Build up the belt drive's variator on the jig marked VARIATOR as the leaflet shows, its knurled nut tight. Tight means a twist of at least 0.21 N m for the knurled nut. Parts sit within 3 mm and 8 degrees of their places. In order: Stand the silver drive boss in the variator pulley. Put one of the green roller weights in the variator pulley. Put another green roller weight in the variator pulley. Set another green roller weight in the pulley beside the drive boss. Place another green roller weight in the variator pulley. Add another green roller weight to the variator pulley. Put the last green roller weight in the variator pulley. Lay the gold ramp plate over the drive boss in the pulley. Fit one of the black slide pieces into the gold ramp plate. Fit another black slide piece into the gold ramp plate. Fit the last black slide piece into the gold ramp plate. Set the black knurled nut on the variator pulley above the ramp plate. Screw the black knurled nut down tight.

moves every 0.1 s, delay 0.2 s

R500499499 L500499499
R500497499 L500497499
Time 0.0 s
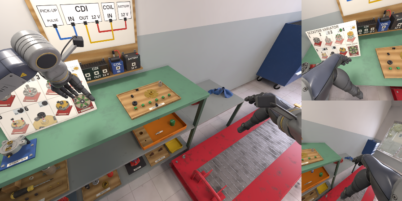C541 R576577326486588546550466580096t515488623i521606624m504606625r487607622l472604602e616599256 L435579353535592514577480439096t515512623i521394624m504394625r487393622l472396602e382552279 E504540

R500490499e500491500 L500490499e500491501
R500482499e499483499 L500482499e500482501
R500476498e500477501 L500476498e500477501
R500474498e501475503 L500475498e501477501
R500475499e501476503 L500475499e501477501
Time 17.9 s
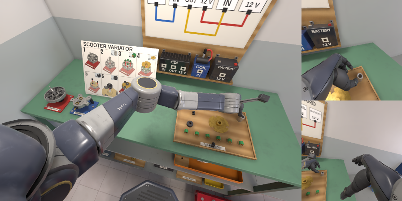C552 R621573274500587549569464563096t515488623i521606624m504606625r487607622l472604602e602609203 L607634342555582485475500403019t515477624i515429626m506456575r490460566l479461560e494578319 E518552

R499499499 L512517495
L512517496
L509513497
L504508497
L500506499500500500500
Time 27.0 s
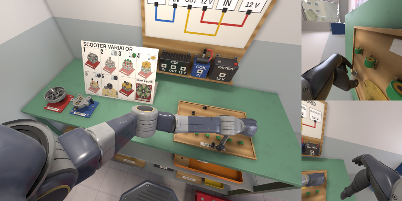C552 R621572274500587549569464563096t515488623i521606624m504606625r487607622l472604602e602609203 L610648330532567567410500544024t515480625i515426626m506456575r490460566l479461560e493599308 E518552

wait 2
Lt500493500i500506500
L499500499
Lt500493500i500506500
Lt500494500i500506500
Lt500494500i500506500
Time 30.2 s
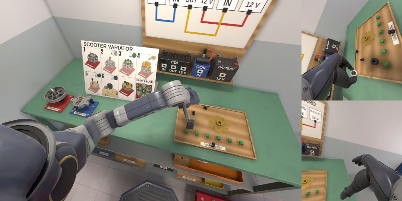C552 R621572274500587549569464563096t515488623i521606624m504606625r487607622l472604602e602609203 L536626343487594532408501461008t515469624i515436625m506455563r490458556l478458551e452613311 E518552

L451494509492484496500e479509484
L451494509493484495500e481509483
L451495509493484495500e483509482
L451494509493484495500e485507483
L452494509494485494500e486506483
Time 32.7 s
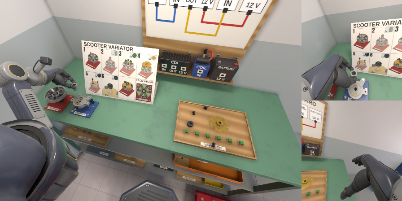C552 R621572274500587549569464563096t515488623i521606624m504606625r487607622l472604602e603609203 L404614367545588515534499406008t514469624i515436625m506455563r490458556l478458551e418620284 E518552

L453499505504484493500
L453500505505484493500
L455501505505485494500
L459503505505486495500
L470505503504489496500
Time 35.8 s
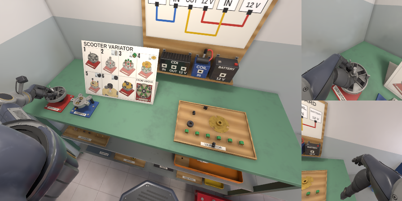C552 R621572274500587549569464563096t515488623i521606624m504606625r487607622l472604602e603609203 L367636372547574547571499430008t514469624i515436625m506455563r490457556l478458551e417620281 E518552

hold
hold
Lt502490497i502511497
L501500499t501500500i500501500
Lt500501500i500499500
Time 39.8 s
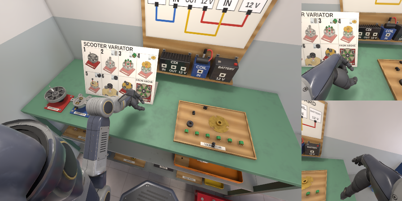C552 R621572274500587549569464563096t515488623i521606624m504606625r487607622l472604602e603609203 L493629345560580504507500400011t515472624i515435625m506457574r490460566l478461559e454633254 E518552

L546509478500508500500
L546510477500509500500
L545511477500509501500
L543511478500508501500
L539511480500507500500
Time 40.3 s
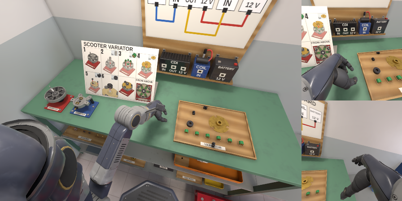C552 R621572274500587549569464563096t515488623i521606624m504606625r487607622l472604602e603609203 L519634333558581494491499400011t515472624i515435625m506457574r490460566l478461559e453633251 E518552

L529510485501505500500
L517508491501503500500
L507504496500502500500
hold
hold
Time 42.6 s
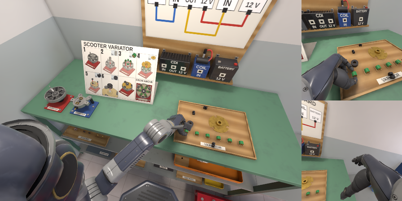C552 R621572274500587549569464563096t515488623i521606624m504606625r487607622l472604602e602609203 L542648323556582489481500402011t515472624i515435625m506457574r490460566l478461559e450633257 E518552

L499500500t500495500i500505500
hold
Lt500495500i501506500
Lt500496500i501506500
Lt500496500i501506500
Lt500497499i500504499
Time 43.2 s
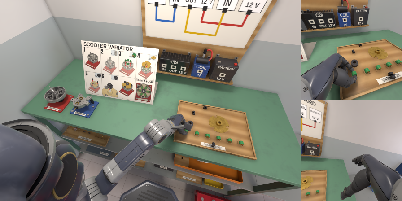C552 R621572274500587549569464563096t515488623i521606624m504606625r487607622l472604602e603609203 L542648324556582489481500402004t515467624i516440626m506457574r490460566l478461559e450633257 E518552

Lt501491497i501509496m500500498r500500498l501500498
L499495499t501486495i502513494m500500497r500500497
L497488500m500500497l501499497
L490473502501500501500t501485495i502514495m500500497r500500497
L481461505501500503500m500500497r500500497l501500498
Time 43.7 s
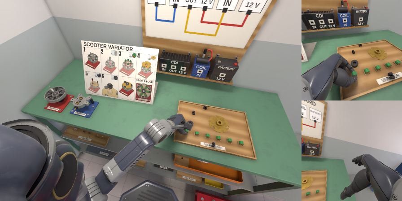C552 R621572274500587549569464563096t515488623i521606624m504606625r487607622l472604602e602609203 L542647324556582489481500402002t515466624i516442625m506457572r490460564l479461558e450633257 E518552

L469461508501501505500m500500497l500500498
L460467511501501506500m500500497r500500497l500500498
L455472512501500505500
L453476512501500505500t502486495m500500497r500499497l500499498
L451480513501501506500
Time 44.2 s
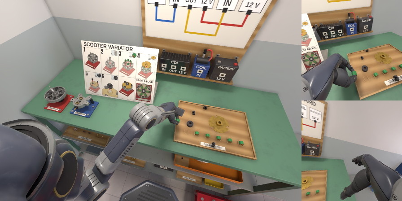C552 R621572274500587549569464563096t515488623i521606624m504606625r487607622l472604602e602609203 L527629328550586490480500402001t515465624i516442625m507456567r490460560l479460554e449633265 E518552

L450482514500501506500m500500497r500499498l500499498
L449484514501500505500e490497517
L449486514501500505500e487496516
L449487514501501505500t502486496m500499499r499499499l500499499
L449488514501501505500
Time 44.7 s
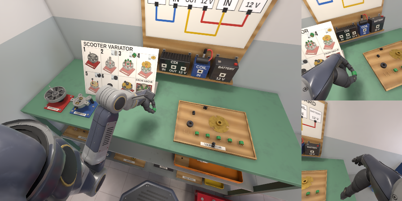C552 R621572274500587549569464563096t515488623i521606624m504606625r487607622l472604602e603609203 L499619336541591492480500402001t515465624i516442625m507456564r490459557l478459552e447632271 E518552

L449490514501500506500
L449491514501500506500
L449491514501500505500
L448492514501500505500
L448493514501500505500
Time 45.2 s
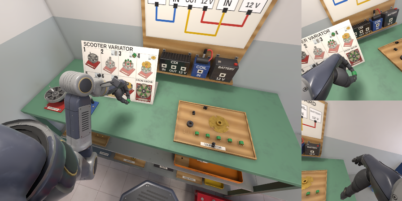C552 R621572274500587549569464563096t515488623i521606624m504606625r487607622l472604602e603609203 L471613344532595494479500402002t515465624i516442625m507455563r490458556l478458551e439629279 E518552

L449494514501500505500e477489510
L449495514501500506500e476488508
L449496514501500506500
L449497514501500505500
L449497514502500505500
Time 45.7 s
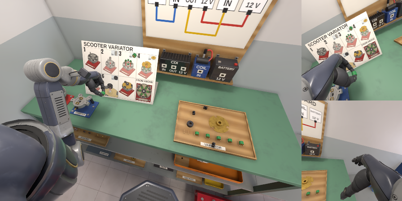C552 R621572274500587549569464563096t515488623i521606624m504606625r487607622l472604602e603610203 L442610352522597495479500402002t515465624i516442625m507455563r490458556l478458551e427624285 E518552

L449498514502500506500
L449500513501500506500
L449501513501500505500
L449501514502500505500
L450503514502500506500e481485502
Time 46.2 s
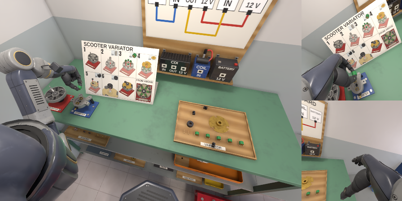C552 R621572274500587549569464563096t515488623i521606624m504606625r487607622l472604602e603610203 L413610360512599497479499402002t515465624i516442625m507455563r490458556l478458551e416616289 E518552

L450504513502500506500e481484501
L450506513502500506500
L450509514502500506500
L451513514502500505500
L453517513502499505500
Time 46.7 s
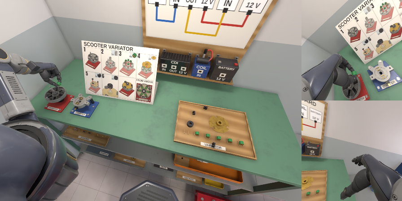C552 R621572274500587549568464563096t515488623i521606624m504606625r487607622l472604602e603609203 L385613368503600499478500402002t515465624i516442625m507455563r490458556l478458551e406607291 E518552

L459524511501499506500
L467529509501500506500
L480525505502500504500
L492518502502500503500
L499510500
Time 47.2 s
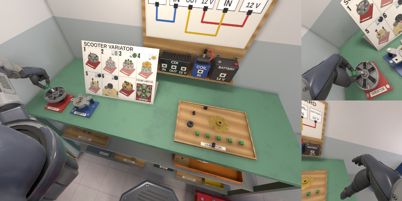C552 R621572274500587549568464563096t515488623i521606624m504606625r487607622l472604602e603609203 L362625375494600501478499402002t515465624i516442625m507455563r490458556l478458551e401599294 E518552

hold
hold
hold
hold
hold
L501499499
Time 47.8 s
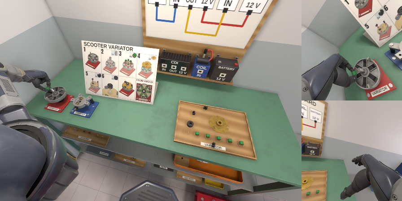C552 R621572274501587549568464563096t515488623i521606624m504606625r487607622l472604602e603609203 L361629375492600502478500402002t515465624i516442625m507455563r490458556l478458551e402601293 E518552

L502499499
hold
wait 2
L500501498
L500504498
L500507499
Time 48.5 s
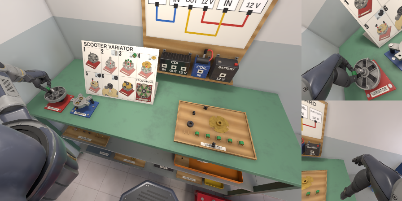C552 R621572274501587549568464563096t515488623i521606624m504606625r487607622l472604602e603609203 L361629375492600502478500402002t515465624i516442625m507455563r490458556l478458551e402601293 E518552

L500509499
L500510499
L500510499
L500507499
L500504499
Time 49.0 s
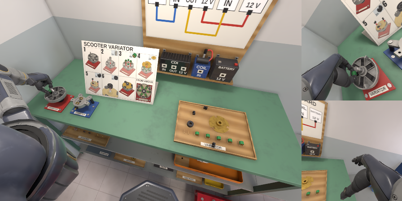C552 R621572274501587549568464563096t515488623i521606624m504606625r487607622l472604602e603609203 L361634375492600502478500402002t515465624i516442625m507455563r490458556l478458551e403602293 E518552

hold
L501500498
hold
L500499499
hold
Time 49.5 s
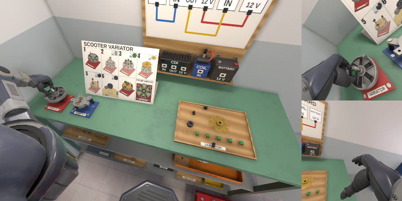C552 R621572274501587549568464563096t515488623i521606624m504606625r487607622l472604602e603609203 L361636375492600502478500402002t515465624i516442625m507455563r490458556l478458551e404603293 E518552

Lt502489497i502511497r500499500
L500499499t501496499i501504499
L500500499t500501500i500499500r500501500
Lt500502500i500498500r500501500
Lt500503500i499497500
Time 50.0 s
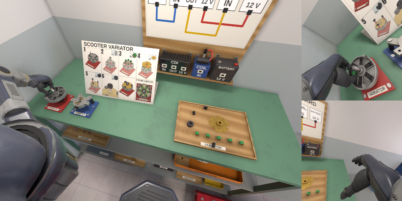C552 R621572274501587549568464563096t515488623i521606624m504606625r487607622l472604602e603609203 L361636375492600502478500402003t515466624i516441626m507455563r490457556l478458551e404603293 E518552

Lt500504500i499497500
Lt500503500m500500501
Li500498500m500499504r500502503l500501501
hold
Lt500502500i500498499m500500502l500501501
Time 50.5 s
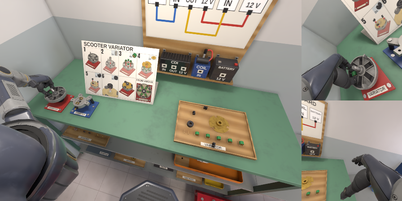C552 R621572274501587549568464563096t515488623i521606624m504606625r487607622l472604602e603609203 L361636375492600502478500402009t515470624i515437626m507455564r490458556l478458551e404603293 E518552

L500494499t500503500m500503505r500500505l501502505
L501487498i500499500m499502505l501501504
L507475497499500499500t500501500m499499504
L515466494499500497500m500500502r500500502l500500502e495496499
L529468491499500496500m500500502r500500502e500504495
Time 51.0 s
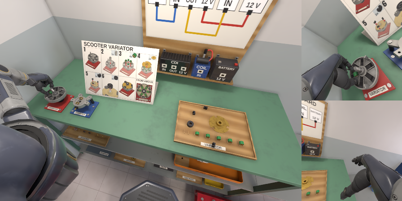C552 R621572274501587549568464563096t515488623i521606624m504606625r487607622l472604602e603609203 L362632375492600502478500402012t515472624i515434625m506457571r490460563l478460556e403603293 E518552

L542475487499500495500m500500502r500500502l500500502
L549483485499500494500m500500502r500500502
L551489484498500494500l501500502
L551493484498500494500
L551495485498500494500
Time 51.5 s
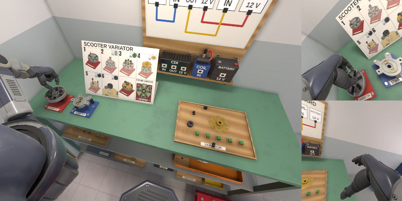C552 R621572274501587549569464563096t515488623i521606624m504606625r487607622l472604602e603609203 L382618369500600500478500402012t515472624i515434626m506456574r490460566l478460558e406607290 E518552

L551497485498500494500
L552499484499500494500
L552500484499500494500e519516491
L552501485498500494500e518514491
L551502484498500494500
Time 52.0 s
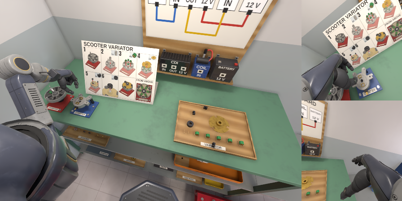C552 R621572274501587549569464563096t515488623i521606624m504606625r487607622l472604602e603609203 L411616361510599498479500402012t515472624i515434626m506457574r490460566l479460559e417617286 E518552

L551502484499500494500
L551503485499501494500
L550504485498500494500
L550504485498500494500
L550505485499500495500
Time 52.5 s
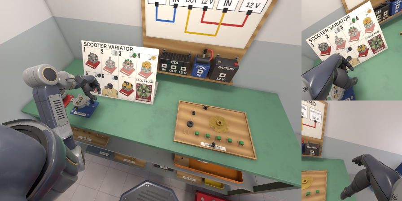C552 R621572274500587549569464563096t515488623i521606624m504606625r487607622l472604602e603609203 L440618352520598496479500402012t515472624i515434626m506457574r490460566l479460559e428625281 E518552

L550505484499500495500
L550506484499500494500
L550506485499500494500
L550507485499500495500
L550507485499500495500
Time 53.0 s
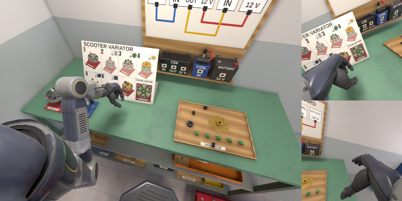C552 R621572274500587549569464563096t515488623i521606624m504606625r487607622l472604602e603609203 L468621344530595494480500402012t515472624i515434626m506457574r490460566l479460559e441631274 E518552

L549507485499500494500
L549508485499500494500
L549509484499500495500
L549509484499500495500
L549510485499500494500
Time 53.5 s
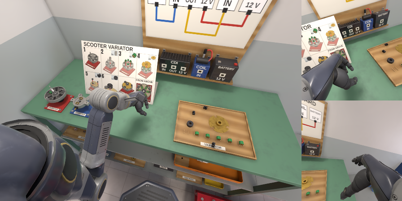C552 R621572274500587549569464563096t515488623i521606624m504606625r487607622l472604602e603609203 L497625336540591491480500402012t515472624i515434626m506457574r490460566l479460559e448633265 E518552

L549511486499500494500
L549511486499499494500
L548512485499499494500
L548513485500500494500e497499514
L546514486500500495500e498499518
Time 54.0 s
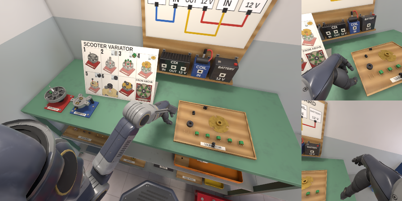C552 R621573274500587549569464563096t515488623i521606624m504606625r487607622l472604602e602609203 L526631328549587489480499402012t515472624i515434626m506457574r490460566l479460559e450633263 E518552

L540515489499499495500e502498518
L529514491499500496500
L517511495500500497500
L507505498
hold
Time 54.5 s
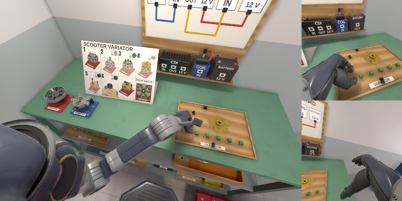C552 R621572274500587549569464563096t515488623i521606624m504606625r487607622l472604602e602609203 L547639322555582488480499402012t515472624i515434626m506457574r490460566l479460559e449632271 E518552

hold
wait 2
L498500500
L497500501
hold
hold
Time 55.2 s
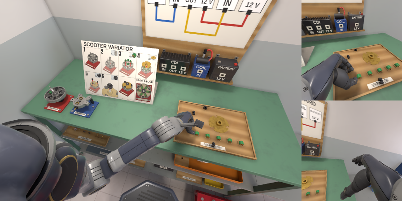C552 R621572274500587549569464563096t515488623i521606624m504606625r487607622l472604602e602609203 L549640322556582489480500402012t515472624i515434626m506457574r490460566l479460559e450632271 E518552

hold
L503505498
L507511497
L510515497
L510515497
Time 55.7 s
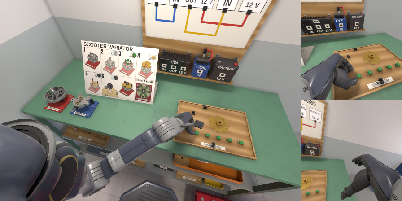C552 R621572274500587549569464563096t515488623i521606624m504606625r487607622l472604602e603609203 L550642321556582489480500402012t515472624i515434626m506457574r490460566l479460559e450632271 E518552

L507512498500499500500
L504507498
L501503499
hold
hold
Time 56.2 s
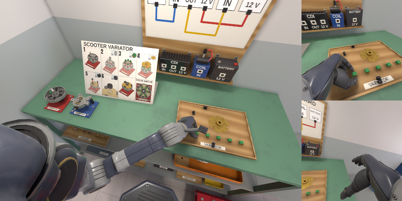C552 R621572274500587549569464563096t515488623i521606624m504606625r487607622l472604602e602609203 L554648321556582489481500402012t515472624i515434626m506457574r490460566l479460559e451632272 E518552

L499499499
Lt500496500i500505500
Lt500495500i500506500
L499500500i500506500
Lt500496500i501506500
Lt500496500i501506500
L499500499t500499500i500504499
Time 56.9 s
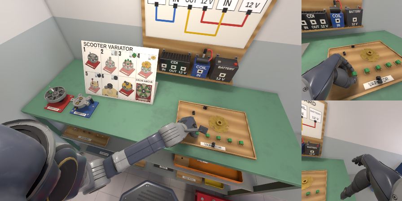C552 R621572274500587549569464563096t515488623i521606624m504606625r487607622l472604602e602609203 L554648321556582489481500402005t515468624i515440626m506457574r490460566l479460559e451632272 E518552

Lt501493498i501508497m500500499r500499498l500500499
Lt501487496i502513495m500500497r500500497l500500497
Lt501485495i502514495r500500497
L499500499t501484495i502515495m500500497r500500497l501500497
Lm500500497r500500497
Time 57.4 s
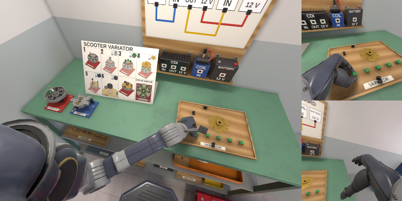C552 R621572274500587549569464563096t515488623i521606624m504606625r487607622l472604602e602609203 L554648321556582489481500402003t515467625i516443626m506456573r490460565l479460558e451632272 E518552

L499500499i503515494m500500497r500500497l501499498
Lm500500497r500500497l500500498
hold
Lt502485495m500500497r500499497l500500498
L499497499
